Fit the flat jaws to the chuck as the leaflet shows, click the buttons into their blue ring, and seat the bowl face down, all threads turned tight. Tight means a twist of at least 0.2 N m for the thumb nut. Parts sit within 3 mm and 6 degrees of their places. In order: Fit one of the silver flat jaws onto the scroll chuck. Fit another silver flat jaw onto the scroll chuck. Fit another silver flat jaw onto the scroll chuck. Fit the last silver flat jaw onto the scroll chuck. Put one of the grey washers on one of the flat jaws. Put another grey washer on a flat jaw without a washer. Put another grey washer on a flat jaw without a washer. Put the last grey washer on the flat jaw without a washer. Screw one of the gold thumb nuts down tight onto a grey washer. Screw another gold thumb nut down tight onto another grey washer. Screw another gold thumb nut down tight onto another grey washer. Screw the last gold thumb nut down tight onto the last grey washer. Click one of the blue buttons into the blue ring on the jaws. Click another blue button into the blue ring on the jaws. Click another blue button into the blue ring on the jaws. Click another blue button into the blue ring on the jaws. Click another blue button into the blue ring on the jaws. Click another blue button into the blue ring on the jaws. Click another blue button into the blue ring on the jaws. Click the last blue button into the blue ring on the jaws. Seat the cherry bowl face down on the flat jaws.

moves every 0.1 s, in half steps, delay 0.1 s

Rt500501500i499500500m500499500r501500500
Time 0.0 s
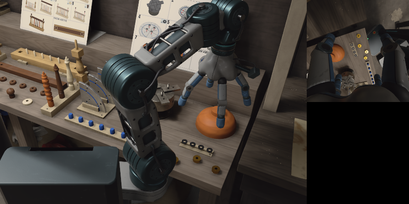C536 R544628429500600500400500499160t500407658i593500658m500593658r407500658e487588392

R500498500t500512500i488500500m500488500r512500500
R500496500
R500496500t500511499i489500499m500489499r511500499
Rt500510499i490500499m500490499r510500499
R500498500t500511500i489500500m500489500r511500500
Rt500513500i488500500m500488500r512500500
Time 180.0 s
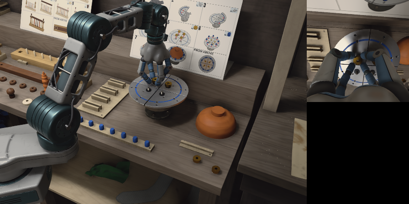C536 R501660508500600500546500411030t500475657i525500658m500524658r476500657e456586453

R500502500500388500500
R500500498500388500500
R500500500500388500500r499500500
R500500502500386500500
R500500500500386500500e507514493
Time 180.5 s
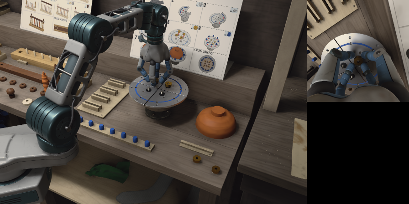C536 R501660508500600500600500492032t500474658i526500658m500526658r474500658e456587452

R500500498500388500500
R500500498500388500500
R500500500500388500500
R500500502500388500500
R500500500500388500500
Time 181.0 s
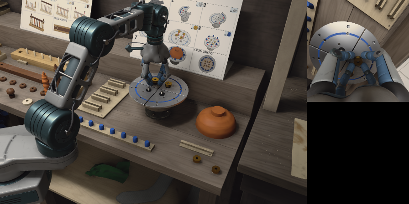C536 R501660508500600500559499581032t500474658i526500658m500526658r474500657e457589451

R500500500498388500500
R500500500498388500500
R500500500500388500500
R500500498500388500500
R500500500500388500500
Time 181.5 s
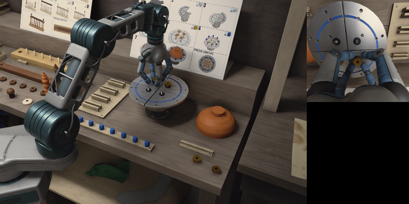C536 R501660508500600500462500593032t500474658i526500658m500526658r474500657e458590451

R500500502500388500500e504510499
R500500500500388500500
R500498498500388498500
R500500500500388500500
R500500500500388500500
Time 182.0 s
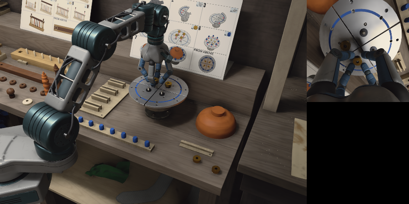C536 R501660508500600500401500517032t500474658i526500658m500526658r474500657e459592450

R500500500500388500500
R498498500500412500500
R500500500500454500500
hold
hold
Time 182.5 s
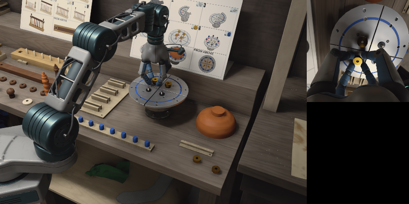C536 R501660508500600500414499448032t500474658i526500658m500526658r474500657e459593450

hold
R500498500500504500500t500506500i494500500m500494500r505500500
hold
R500500500500504500500t500506500i494500500m500494500r505500500
R498500500500504500500t500500499i494500500m500494500r502500500
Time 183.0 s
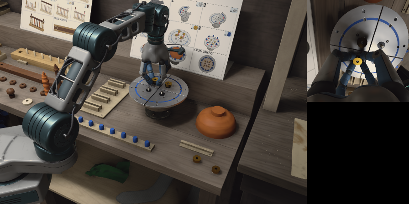C536 R501660508500600500413500450024t500478658i522500658m500522658r477500658e459593450

R498500500500506500500t500503499i497500499m500497499r502500499
R500502500500512500500t500510496i488500494m500488494r512500495
R500502500500542500500t500517492i479500488m500479488r522500489e500504498
R500500500500576500500t500517491i477500487m500476486r524500487
R500500500500600500500t500517491i477500486m500476486r524500487
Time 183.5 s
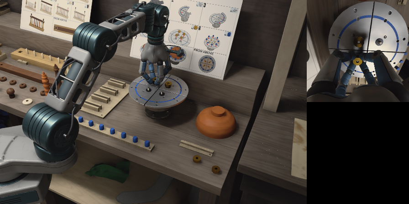C536 R501660508500600500404500470020t500480657i519500657m500519658r479500657e459593450

R500498500500610500500t500518491i475500485m500473484r526500485
R500498500500614500500e498496500
R500498500500614500500
R500498500500612500500r525500485
R500498500500612500500
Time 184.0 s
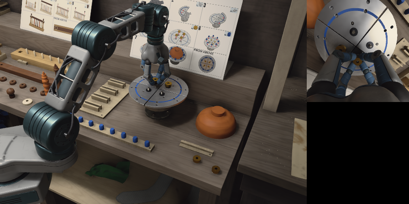C536 R501660508500600500423500564019t500481657i518500657m500519658r480500657e458592450

R500498498500612500500
R500498498500612500500e500498502
R500498498500614500500
R500498498500614500500
R500498498500612502500
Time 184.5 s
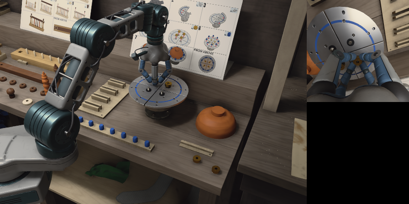C536 R501661509501600500514500599019t500481657i518500657m500519658r480500657e458590451

R500498498500612502500
R500498498500612500500
R498498498500614500500e498496500
R498498498500614500500
R498498498500612500500
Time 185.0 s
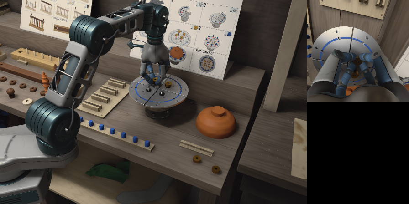C536 R501661509500600500592500540019t500481657i519500657m500519658r480500657e457589452

R498498498500612500500
R498498498500612500500
R498498498500612500500
R498498498500612500500
R498496498500612500500e498498498
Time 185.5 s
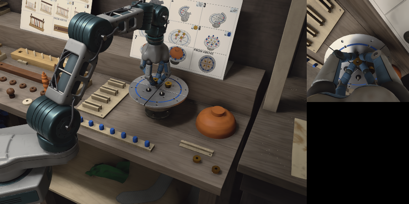C536 R501661509500600500582499443019t500481657i519500657m500519657r480500657e456587453

R498496498500612500500
R498496498502612500500
R498496498502606500500
R498496500500568500500
hold
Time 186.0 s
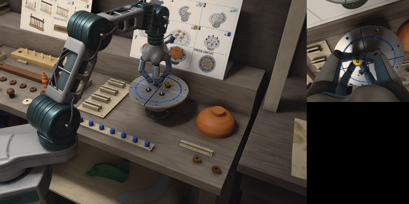C536 R501661508500600500500500400019t500480657i518500657m500519657r480500657e456586453

R498496500500504500500
hold
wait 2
R498496500500498500500t500509496i487500493m500486493r513500494
R498496500500496500500t500501500i499500500m500499500r501500500
R498496500500496500500t500498500i502500500m500502500r498500500
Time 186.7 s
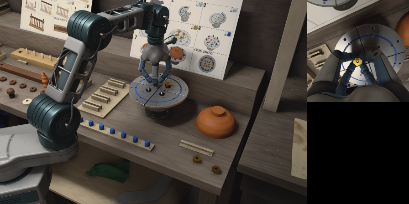C536 R501661508500600500496500400020t500480657i519500657m500519658r480500657e456586453

R498498500500488500500t500496500i504500500m500504500r496500500
R498500500500452500500t500496499i504500499m500504499r496500499
R500500498500412500500
R500500498500388500500r499500500
R502502498500382500500i501500500m500502500
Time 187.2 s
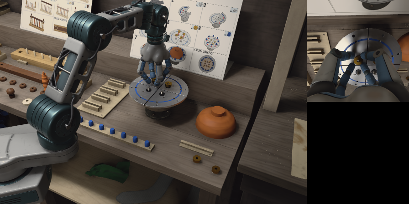C536 R501660508500600500539500408030t500475657i524500657m500524657r475500657e456586453

R500502500500380500500i501500500
R500502500500380500500r499500500
R500500500500378500500t500499500e507512495
R500498500500378500500i501500500
R500500500500378500500
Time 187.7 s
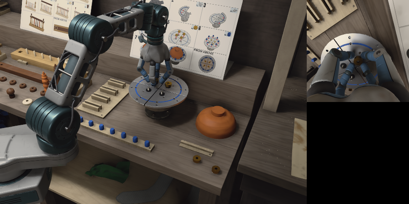C536 R501661508500600500600500492033t500474657i525500657m500526658r474500657e457588452

R500500500500380500500
R500500500498380500500
R500500500500380500500
R500500500500378500500
R500500498500378500500
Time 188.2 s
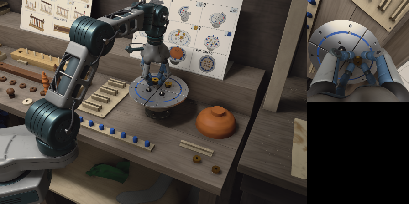C536 R501661508500600500553500585033t500474657i526500657m500526658r474500657e457589451

R500500500500378500500
R500500500500380500500e506512497
R500500500500380500500
R498500500500380500500
R500500502500378498500
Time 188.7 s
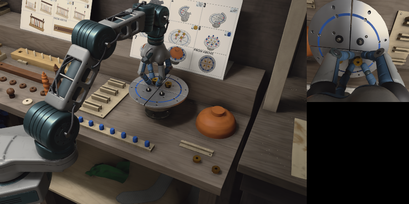C536 R501661508500600500449500586033t500474657i526500657m500526658r474500657e459591450

R500500500500378498500
R500500498500380500500
R500500500500380500500
R500500500500378500500
R500498500500386498500
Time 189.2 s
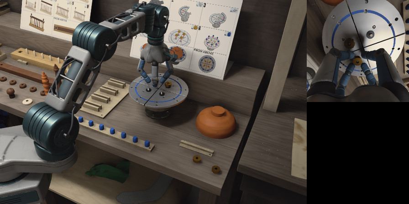C536 R501661508500600500400500493033t500474657i526500657m500526658r474500657e459592450

R500498500500428500500
R500500500500472500500
hold
hold
hold
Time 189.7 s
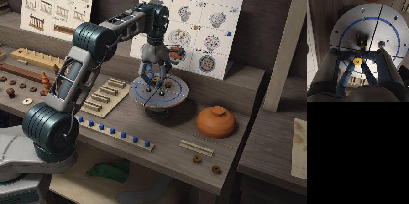C536 R501661508500600500412500452033t500474657i526500657m500526658r474500657e459593450

R500500500500502500500t500504500i496500500m500495500r504500500
R500500500500504500500
R500500500500506500500t500504500i496500500m500495500
Rt500504500i496500500m500495500r504500500
R500500500500504500500t500504500i496500500m500495500r504500500
R500500500500510500500t500499500i496500500m500499499r504500500
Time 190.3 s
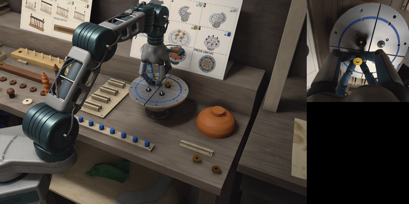C536 R501661508500600500411500454024t500478657i522500657m500521658r478500657e459593450

R500500498500542500500t500503498i496500498m500494497r504500498
R500500498500578500500t500510495i486500493m500484492r514500493e500502498
R500500500500600500500t500516492i477500487m500475486r523500487
R500498500500608500500t500517491i475500485m500473484r526500485
R500498500500610500500
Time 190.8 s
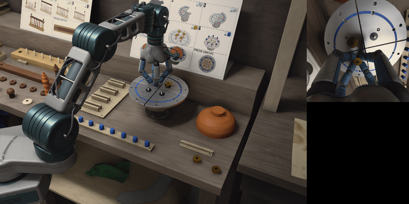C536 R501661508500600500400500501020t500480656i519500657m500519657r480500657e459593450

R500498500500610500500t500516492
R500498498500612500500
R500498498500612500500
R500498498500612500500
R500498498500610500500e500500500
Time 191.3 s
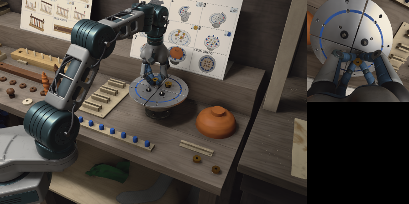C536 R501661509500600500447500585019t500481656i519500657m500519657r481500657e458591450

R500498498500610500500
R500498498500612500500
R500498498500612502500
R500498498500610502500
R498496498500610500500
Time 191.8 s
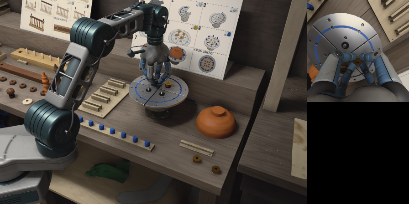C536 R501661509500600500543500590019t500481656i519500657m500519657r481500657e458590451

R498496498500612500500
R498498498500612500500
R498496498500610500500e498498500
R498496498500610500500
R498496498500608500500
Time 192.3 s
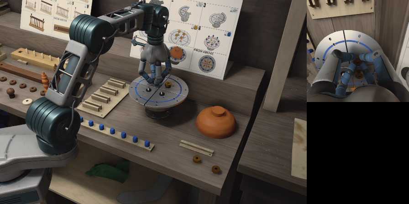C536 R501661509500600500599500512019t500481656i519500657m500519657r481500657e457588452

R498496498500590500500
R498496498500568500500
R498496498502558500500
R498496498500556500500
R498496498500556500500
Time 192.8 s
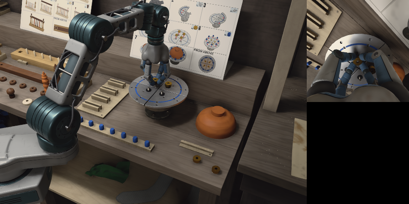C536 R501661509500600500581500441019t500481656i519500657m500519657r481500657e456587452

R498496498500552500500
R498496498500534500500
hold
hold
hold
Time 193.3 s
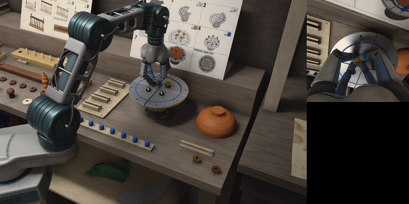C536 R501661508500600499557500418019t500480656i519500657m500519657r481500657e456587453

Rt500508496i487500493m500486493r513500493
Rt500499500i499500500m500501500r499500500
Rt500498500i502500500m500502500r498500500
Rt500496500i504500500m500504500r496500500
Rt500493500i508500500m500509500r492500500
Rt500492500i508500499m500509499
Rt500495501i506500500m500506500
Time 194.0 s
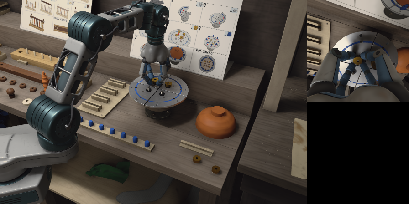C536 R501660508500600500556500417033t500474657i526500657m500525658r475500657e456587453

hold
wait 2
R500488500
R500468498502500498500
R509458477505490495500
R524460439507472491500
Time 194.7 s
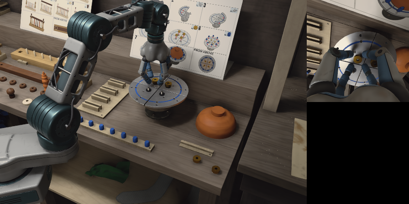C536 R501658508500600500556500417040t500470658i530500657m500529657r471500657e455586452

R540474406507456491500
R548490389501448496500e508488420
R551506385494444501500e520502434
R553516386491444505500
R553524384491446507500
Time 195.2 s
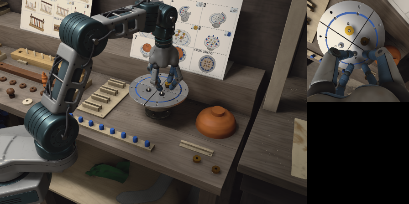C536 R511653486504600504583498444040t500470658i530500657m500529657r471500657e456581435

R551528385493446505500
R549534387498446504500
R548538389498446502500
R548546391500448500500
R548552395500450500500
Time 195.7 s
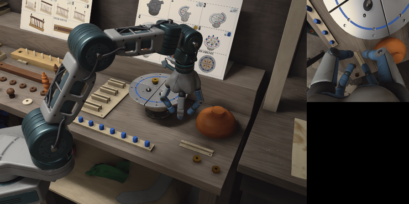C536 R525661456500600500600500490040t500470658i530500657m500529657r471500657e463584422

R543562403500454498500
R537574416500460498500
R526578441498470500500
R514572468498484500500
R505562489500494498500
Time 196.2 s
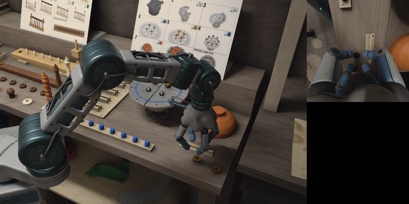C536 R535678433499600500596501528040t500470658i530500657m500529657r471500657e471590412

R500550498500498498500
R498534500e506516497
R500516502
R500504500
hold
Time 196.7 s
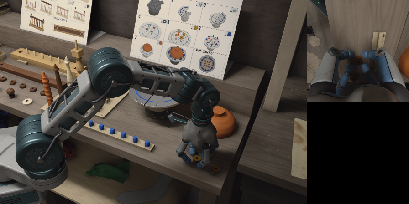C536 R536689431500600500595500531040t500470658i530500657m500529657r471500657e474594411

hold
Rt500505500i496500500m500495500r504500500
hold
Rt500505500i496500500m500495500r504500500
Rt500505500i496500500m500495500r504500500
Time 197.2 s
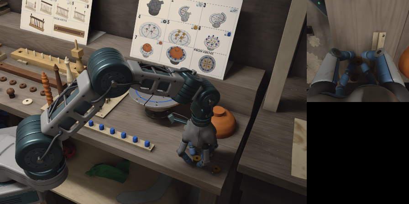C536 R536689432500600500595500531032t500474658i527500657m500526657r474500657e474594411

Rt500505500i496500500m500495500r504500500
Rt500505500i496500500m500495500r504500500
Rt500505500i496500500m500495500r504500500
Rt500501500i496500500m500499500r504500500
Ri496500500r499500500
Rt500502499i500500499m500498499r501500500
Rt500507497i494500497m500491496r508500496
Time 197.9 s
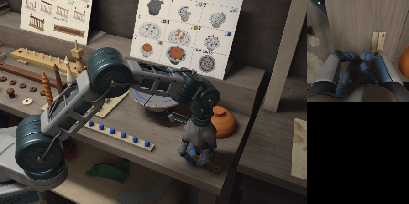C536 R536689432500600500595500531023t500480658i520500658m500521658r478500658e474594411

Rt500511495i487500494m500484493r515500493
Rt500512494i485500493m500482491r516500492
hold
R498490500t500511495
R498470502500498500500
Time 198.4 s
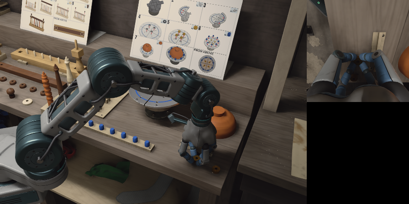C536 R536689432500600500595500531020t500481657i519500657m500520658r480500657e474594411

R495450511500482500500
R489442525500458500500
R481444542500434500500i485500493m500482491r516500492
R475446553500416500500t500512494i484500492m500480490r518500491
R472448559500404500500
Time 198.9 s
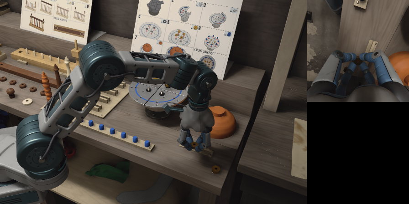C536 R533676438501600500578499562019t500481657i519500657m500520658r480500657e469590412

R472452561498400502500
R472456561498400502500r517500491
R472460563500398500500
R470462561500398500500
R470464561500398500500
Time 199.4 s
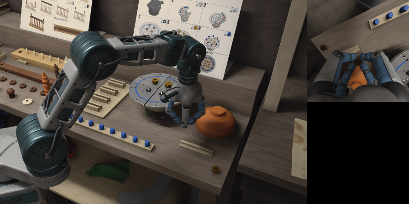C536 R525664454500600500499500600019t500481657i519500657m500520657r481500657e464586418

R472466563500398500500
R470468561500398500500e493504523
R470470561500400500500
R470472559502400496500
R470476563503398494500
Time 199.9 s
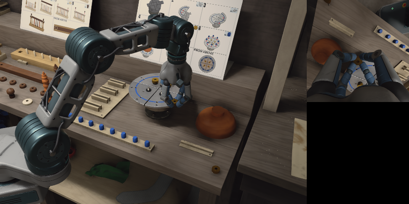C536 R517656469501600501420500560019t500481657i519500657m500520657r481500657e461586424

R470478561503400490500
R470482559503402490500
R473488555503406490500
R478496548501418496500
R481508540494434501500
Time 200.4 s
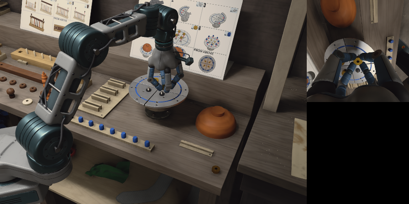C536 R510651485506600506403507477019t500481657i519500657m500520657r481500657e456585429

R488520529491456505500
R494532515491478507500
R499528504493492507500
hold
R500502500
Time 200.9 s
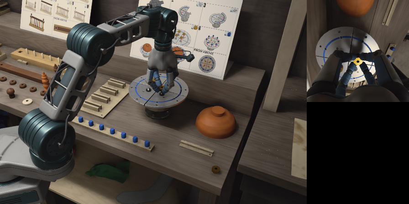C536 R508657489499600500413500450019t500481657i519500657m500520657r481500657e459588436

hold
hold
hold
R500504500
R500508500
